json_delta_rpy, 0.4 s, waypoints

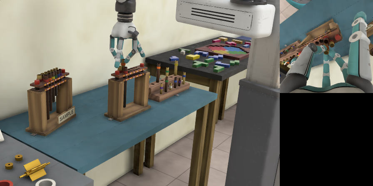R 509 130 846, 0 0 -100, 93 37 0, 10, tips 0 -12 146, 100 -32 140, 8 11 146, -8 11 146, -100 -32 140. Base. Camera -609 1001 1223, 71 -61 -34, -64 -77 5

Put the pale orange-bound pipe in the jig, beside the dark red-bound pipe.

{"arm": {"position": {"x": 0.1, "y": -0.4, "z": -14.3}, "rotation": {"roll": 0.0, "pitch": -0.1, "yaw": -0.1}, "grip": 0.07, "thumb": {"thumb_x": 0.0, "thumb_y": -1.1, "thumb_z": 0.0}, "index": {"index_x": -0.5, "index_y": 0.2, "index_z": 1.0}, "middle": {"middle_x": 1.0, "middle_y": 0.6, "middle_z": 0.1}, "ring": {"ring_x": -0.2, "ring_y": 1.0, "ring_z": 0.1}, "little": {"little_x": -0.5, "little_y": -0.1, "little_z": 0.0}}}
